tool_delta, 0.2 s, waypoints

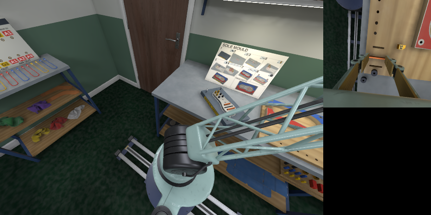R 889 548 80, 0 100 0, 56 0 83, 65. Base. Camera 595, 0 77 63, 100 0 0

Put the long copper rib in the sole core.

R500500500500500500490 B500500500
